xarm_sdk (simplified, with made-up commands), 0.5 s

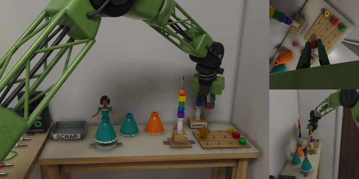R 1046 -36 127, 36 7 -93, 19 -98 0, 20. Base. Camera 173 -495 465, 68 68 -27, 71 -70 1
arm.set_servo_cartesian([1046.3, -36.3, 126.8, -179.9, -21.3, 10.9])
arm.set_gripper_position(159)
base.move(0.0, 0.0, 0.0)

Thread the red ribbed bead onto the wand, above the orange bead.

arm.set_servo_cartesian([1004.3, -31.2, 233.7, -179.9, -21.5, 1.2])
arm.set_gripper_position(128)
base.move(0.0, 0.1, 0.0)
